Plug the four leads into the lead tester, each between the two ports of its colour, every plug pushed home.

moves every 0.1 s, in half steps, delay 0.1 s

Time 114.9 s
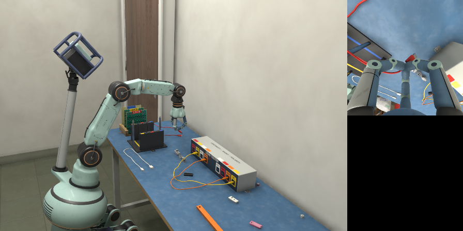C520 R509689700507600503568497427000t500492633i505503631m493506633e423617664

R499512385513474458500
R505518401515478457500
R510528417515482458500
R519538443514486462500
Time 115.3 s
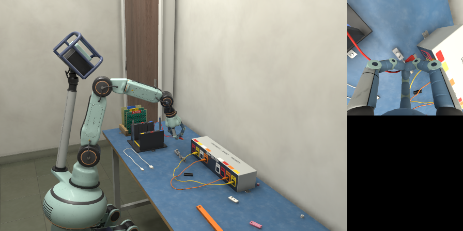C520 R511693678535592517577482439000t500492633i505503631m493506633e405611658

R525544466512490466500
R527544485513492472500
R526540497511494478500
R524538503507496485500t500513490i485491487m517489484
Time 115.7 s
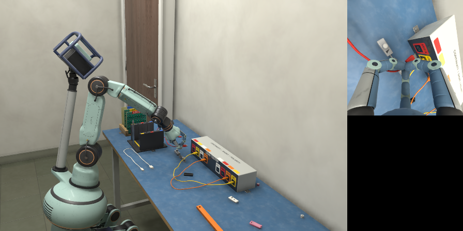C520 R516702671553580529576471442000t500492633i505503631m493506633e408611658

R522534504t500512491i486492488m516489486
R513520504501500498500
R505506504
hold
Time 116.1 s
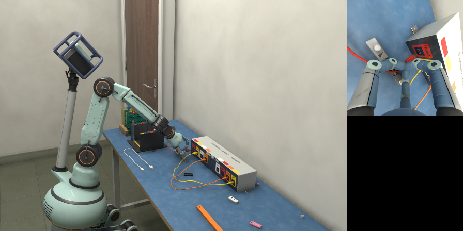C520 R520708672556577531575468442000t500492633i505503632m493505633e413612658

hold
hold
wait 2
R506500502497500497500
R511502503494500494500
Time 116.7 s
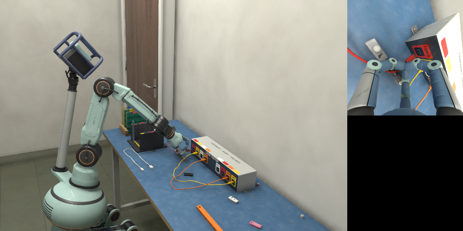C520 R521708672557576530575467442000t500492633i505503632m493505633e413612658

R513502504494498494500
R513502504494498494500
R513500506
R510500507
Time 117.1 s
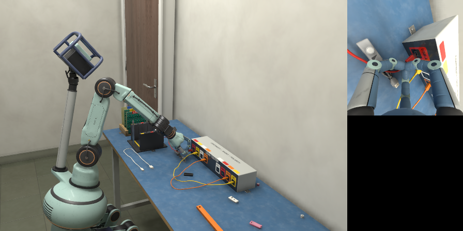C520 R524708673560575528574462444000t500492633i505503632m493505633e414613659

R510500503
R510500503t500513490i485491487m517489484
Rt500515489i483490485m519488482
Rt500516487i482489482m521487479
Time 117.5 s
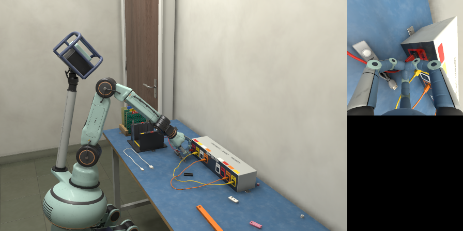C520 R524708674560575528574462444000t500492633i505503632m493505633e415613659

R508500502t500517486i481489481m521487478
hold
hold
R511502505t500519484i479488478m524485475
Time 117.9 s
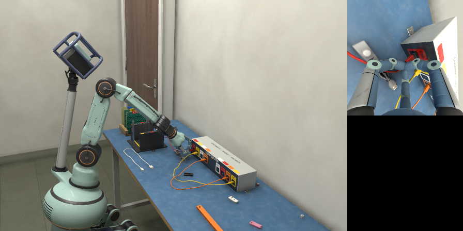C520 R525708674560575528574462444000t500492633i505503632m493505633e415613659

R517502507t500520482i477487475m525485472
R519502508t500521482i477487474m525484471
R520500510
R524502511
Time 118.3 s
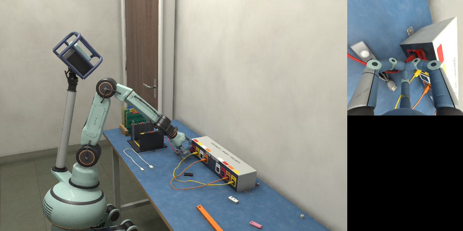C520 R526708674560575528574462444000t500492633i505503632m492505633e416613659

R522504511
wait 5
R522502511t500526475i472484464m530482460
R523502513t500527473i471484461m531482457
Ri471483461
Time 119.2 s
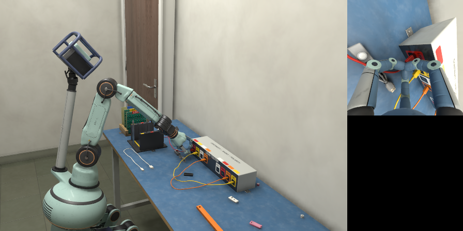C520 R526708674560575527574462444000t500491633i505503631m492505633e417614659

Rm532481457
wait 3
R524502516
hold
R526502516
hold
hold
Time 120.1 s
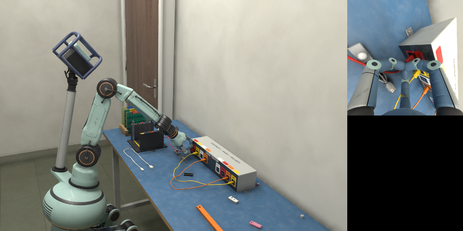C520 R526708675560575527574462444000t500491632i505503631m492505633e417614659

R524502516
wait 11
R517502512
R508500507
R502500501
R497500497i471483460m532481456
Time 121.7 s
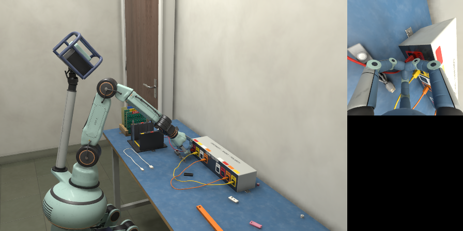C520 R526708675560575527574462444000t500492633i505503631m492505634e416613659

Rt500527472
R496502499t500526473i471483461m531481457
Rt500524476i473484466m530482462
Rt500524476
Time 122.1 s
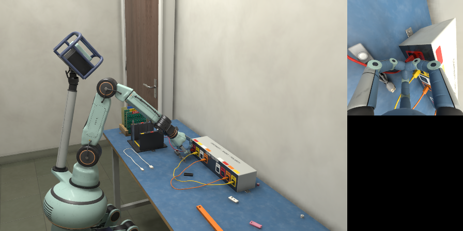C520 R526708675560575528573461444000t500493633i505504632m492505634e416613659

R500500500500500500500t500526473i471483461m532481457
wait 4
Rt500522479i475485470m528483466
Rt500508491i490493488m514491485
Rt500495498i505502499m498500497
Rt500492499i509504500m494502498
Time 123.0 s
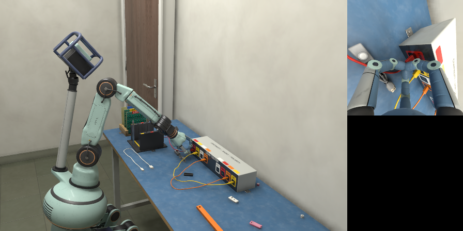C520 R526708674560575527573461444000t500492633i505503632m492505634e416613659

Rt500491500i509505501m493503499
Rt500494501i506503502m495503501
Rt500499500m498501501
Rt500501500
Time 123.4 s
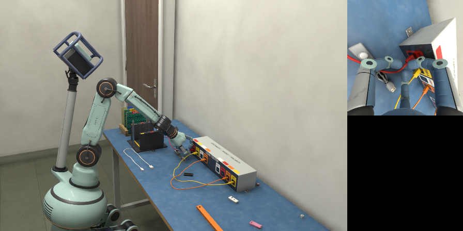C520 R526708674560575528573461444016t500484632i514507632m486508633e416613659

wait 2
R489478495t500496500i504503500m497502500
R477454487499500502500
R467434484498500506500i503502500m497502500
R467426486495502509500
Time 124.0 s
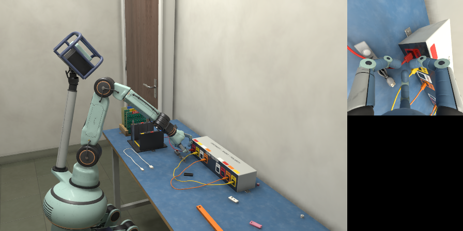C520 R522701673559576527574462444022t500481632i517510632m484509633e408611658

R471430487492504520500
R473436492488508534500
R471442512482512545500
R469442541480518552500
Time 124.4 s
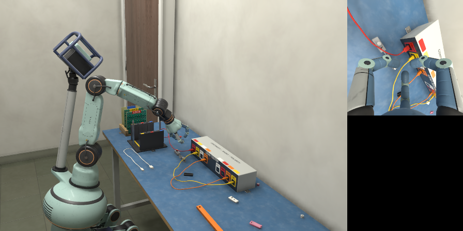C520 R515686671545587519578472444024t500480632i517510632m483510633e404611658

R476456578481524557500
R484474608486530554500
R489488626490534545500
R489496633496536532500
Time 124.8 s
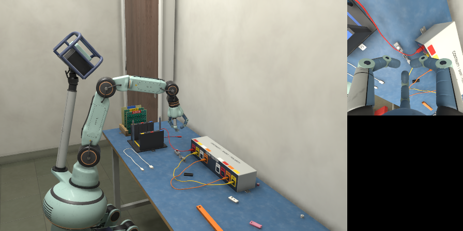C520 R509678688511599502572494431024t500480632i517510632m483510633e422616663

R488502630501538511500
R485508631500538492500
R483516631500536473500
R484528627499536462500
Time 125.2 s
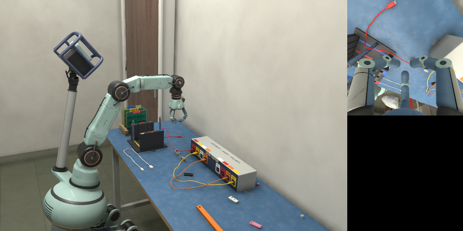C520 R506678716508600498549494413024t500480632i517510632m483510633e428621672

R486548615497532455500
R488570601494526452500
R489588578494518456500
R491596551495510467500
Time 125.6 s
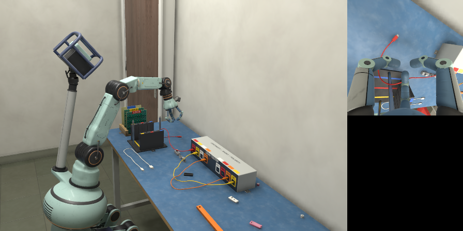C520 R504690739539591489523479405024t500480632i517510632m483510633e425623680

R493584531498506480500
R497562518
R498534508
R499512502
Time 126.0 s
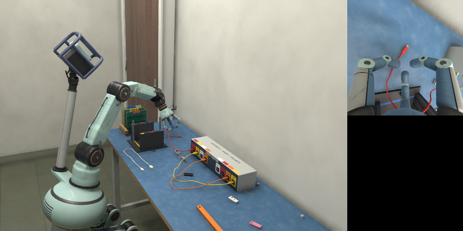C520 R503705745549586486517475405024t500480632i517510632m483510633e426626686

hold
hold
hold
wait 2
R513518500498500499500
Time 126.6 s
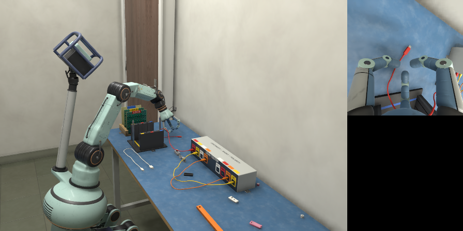C520 R504706745549586486517475405024t500480632i517510632m483510633e426626685

R526534497
R529538494
R525532493
R514526494
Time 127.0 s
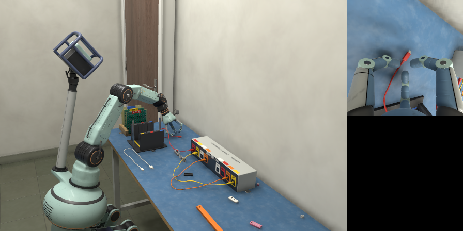C520 R509713744549586485517474405024t500480632i517510632m483510633e430630688

R504520499
R500516500
R500512500
R500510500
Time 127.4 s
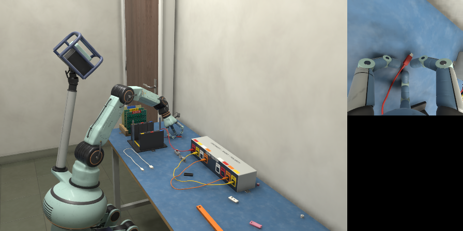C520 R509716744549586486517475405023t500481632i517510632m483510632e431630689

Rt500499501
hold
Rt500498502
Rt500504501i496498500m503497500
hold
Ri496498500m503497500
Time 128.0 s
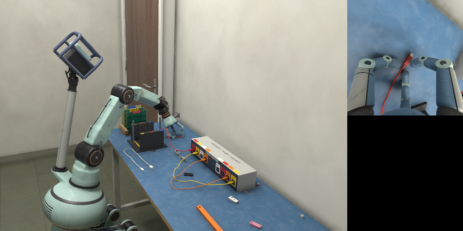C520 R509716744549586487517476405020t500483632i516509632m485509632e431630689

Rt500504500i496498500m504497500
Rt500504500i496497500
R501508496i496497500m504498500
Rt500504501i496497500m504498501
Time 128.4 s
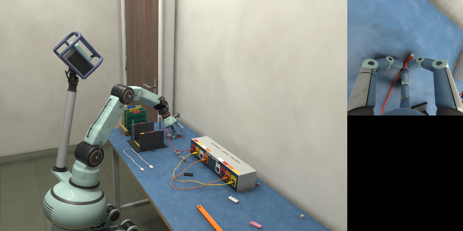C520 R509717744549586486517475405009t500488632i511506633m489507632e431630689

Rt500504501i496498500m504498501
Rt500504500i495498500m504497500
Rt500500499i499500500m501499500
Rt500507495i491495493m509494492
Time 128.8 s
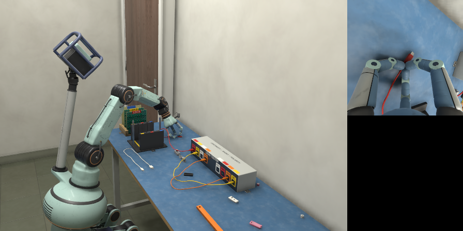C520 R509717744549586486517475405003t500490633i508504633m492506634e431630689

Rt500513491i484491486m516490485
Rt500517487i480489480m521487478
Ri482490483m520486479
R502506499m520486479
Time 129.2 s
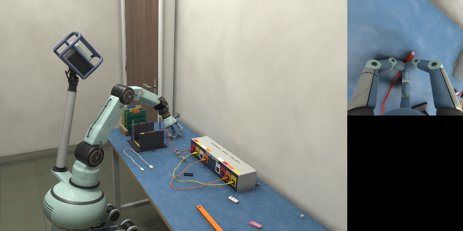C520 R509717744549586486517475405000t500492632i506503631m493506633e431631689

hold
R502508499
R502508499498500499500
R502510499
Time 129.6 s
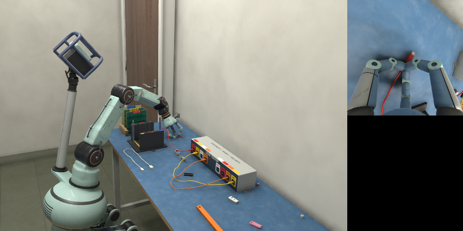C520 R509717744549586486517474405000t500492632i505503631m493506633e431631689

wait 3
R502506499
R502502499
R502494499
R501482498
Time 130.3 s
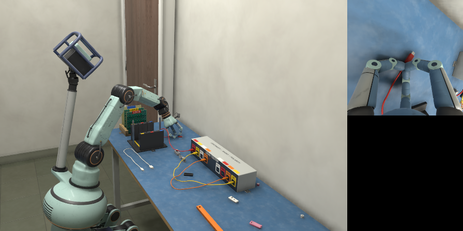C520 R510716744549586485517474405000t500492632i506503631m493506633e431631689

R500470500t500512491i485491487m517488484
R499456502t500511492i486492489m515489486
R500446500
R500448500m515489485
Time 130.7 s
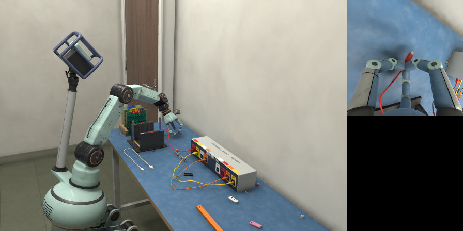C520 R510707744549586485517474405000t500492632i506503631m493506634e429629687

R500456500
R499474502
hold
R500500500
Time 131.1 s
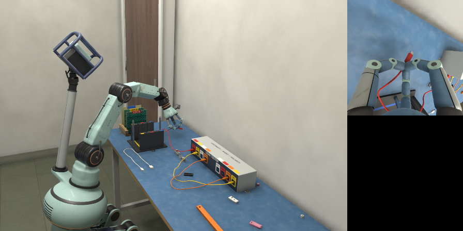C520 R510701744549586485517474405000t500492632i506503631m493506634e428628686

hold
R500494500
R502470499499496498500
R502440499499492496500
R503410497498490493500
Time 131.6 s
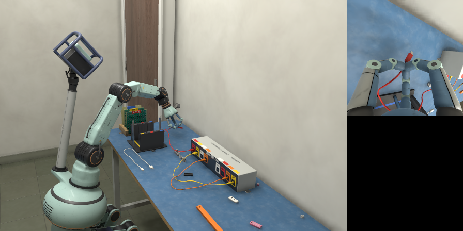C520 R510697744551585486518473405000t500492632i506503631m493506634e427626684

R504388495498488493500
R506382495498486493500
R506382494498486493500
R508380488500486494500
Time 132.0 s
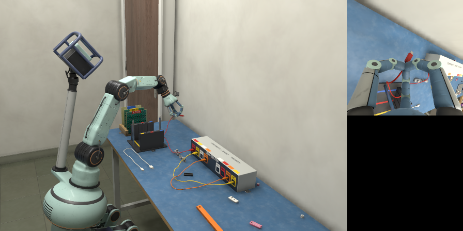C520 R511672743556582490526471408000t500492632i506503631m493506634e423622680

R508380481499488496500t500512491i485492487m516488484
R508384473499490496500t500514490i483491485m518487482
R509388463499490498500t500515488i482490482m520486479
R510392447499490498500t500516487i481489481m521486478
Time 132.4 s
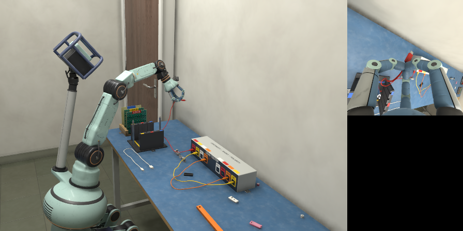C520 R513646738560580495533470411000t500492632i506503631m493506634e423621677

R512400435500490500500
R512410420499492502500t500514489i481490482m519487480
R513424410499492502500t500512491i484492486m516488484
R507434400499492504500t500510493i487494489m513490487
